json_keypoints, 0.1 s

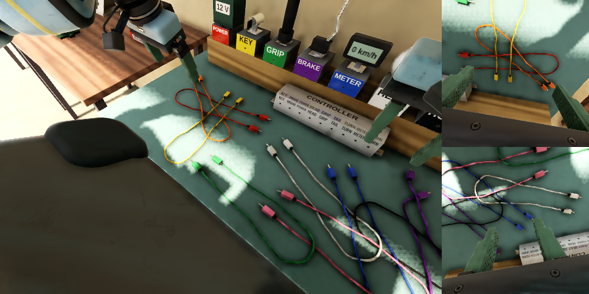R 472 -19 245, 5 0 -100, 0 100 0, 50. L 437 405 210, 31 -1 -95, 1 100 0, 110. Base. Head 41 53. Camera 183 49 467, 46 40 -80, 65 -76 0
{"right": {"points": [465.9, -18.7, 364.6, 471.7, -53.3, 244.6, 471.6, 16.2, 244.7]}, "left": {"points": [400.0, 405.9, 324.3, 438.2, 470.0, 210.0, 436.6, 340.0, 210.5]}, "base": [0.0, 0.0, 0.000], "head": [0.713, 0.920]}

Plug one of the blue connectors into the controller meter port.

{"right": {"points": [456.6, -69.8, 359.2, 466.8, -93.4, 239.7, 466.7, -46.5, 239.6]}, "left": {"points": [400.1, 405.8, 324.4, 438.1, 469.9, 210.0, 436.6, 339.9, 210.5]}, "base": [0.0, -0.1, 0.000]}
